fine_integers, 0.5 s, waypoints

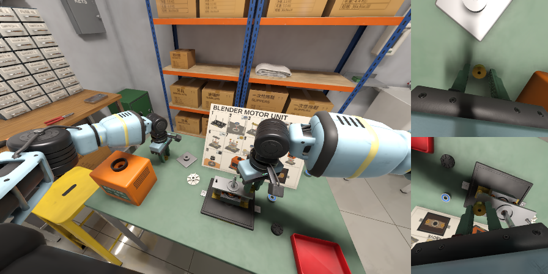R 448 -83 935, 0 0 -100, -44 90 0, 24. L 607 312 817, 0 0 -100, -99 10 0, 38. Base. Head 12 40. Camera 187 17 1344, 75 15 -64, 20 -98 0
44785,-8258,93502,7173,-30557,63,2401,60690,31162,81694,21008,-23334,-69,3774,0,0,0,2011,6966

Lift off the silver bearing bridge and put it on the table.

44799,-8264,93698,2669,-31295,49,1402,60557,30934,84076,21005,-23332,-72,4074,-15,-15,1,2014,6967
